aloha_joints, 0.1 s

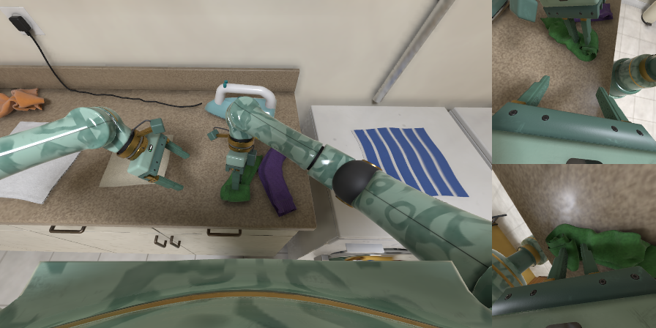R joints 49 1 -60 71 111 -131 30, 371 27 930, -41 10 -91, 88 -20 -42, 26. L joints 54 62 -72 116 109 -66 -29, 373 177 997, 0 -57 -82, -100 1 -1, 89. Torso joints 436. Base. Head 0 58. Camera 105 0 1459, 53 0 -85, 0 -100 0
[0.951, 1.085, -1.260, 2.025, 1.909, -1.148, -0.510, 0.81, 0.864, 0.012, -1.054, 1.235, 1.945, -2.294, 0.525, 0.23, 0.436, 0.000, 0.000, 0.000, -0.001, 1.013]

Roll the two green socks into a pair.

[0.951, 1.085, -1.260, 2.025, 1.909, -1.148, -0.509, 0.81, 0.874, 0.027, -1.064, 1.279, 1.952, -2.301, 0.548, 0.23, 0.437, 0.000, 0.000, 0.000, -0.001, 1.013]
